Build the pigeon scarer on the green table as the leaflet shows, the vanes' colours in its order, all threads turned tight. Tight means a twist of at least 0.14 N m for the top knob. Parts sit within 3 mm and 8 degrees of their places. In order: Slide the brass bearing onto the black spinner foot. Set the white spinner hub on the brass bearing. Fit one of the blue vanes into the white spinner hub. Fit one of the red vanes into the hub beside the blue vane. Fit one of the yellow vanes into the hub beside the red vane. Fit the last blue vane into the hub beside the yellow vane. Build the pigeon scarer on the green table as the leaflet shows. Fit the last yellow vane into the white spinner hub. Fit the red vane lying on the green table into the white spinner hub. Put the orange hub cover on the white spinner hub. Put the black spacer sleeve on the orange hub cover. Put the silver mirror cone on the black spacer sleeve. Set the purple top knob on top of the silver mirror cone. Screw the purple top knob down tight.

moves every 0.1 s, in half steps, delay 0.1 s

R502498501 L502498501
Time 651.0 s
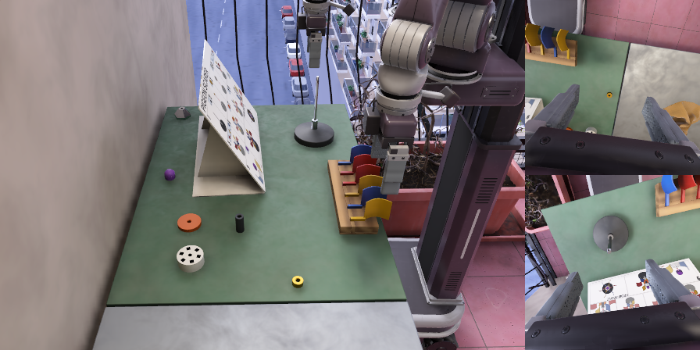C537 R536631554499600500499500400094e572515568 L558624413501600501499501400094e583516453

B497504495
B489513483
R502498501 L502498501 B479526467
B471536454
B466543447
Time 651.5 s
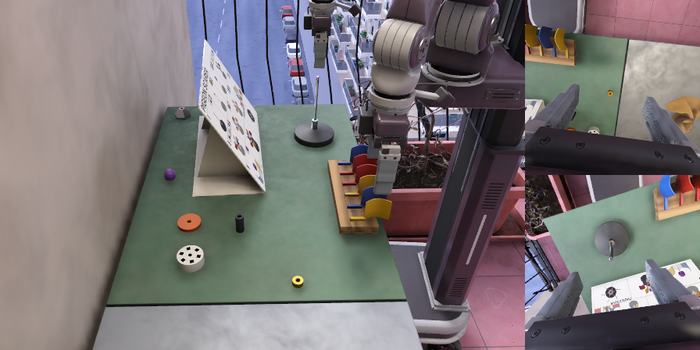C537 R545631553500600500490500400094e582515563 L554624411501600500490500400094e584516448

B466543446
B470539451
B477529462
B487517478
hold
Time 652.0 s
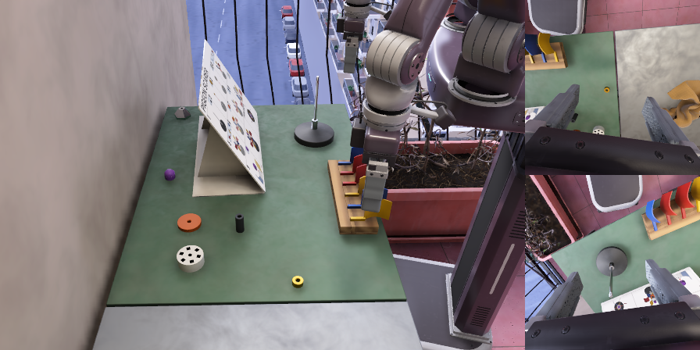C537 R562631544499600501475500403094e599515551 L550624402501600501475501403094e584516437

hold
hold
hold
hold
R505498495
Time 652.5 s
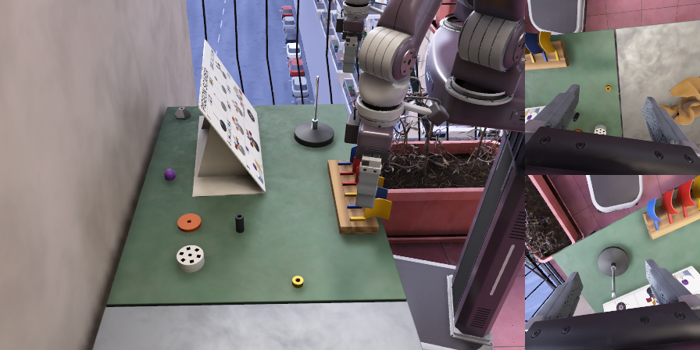C537 R561631545500600500476500403094e599515551 L549624403501600500475501403094e584516436

hold
hold
hold
R513502519 L491522505499504496460
R525506539 L481552507497508490460
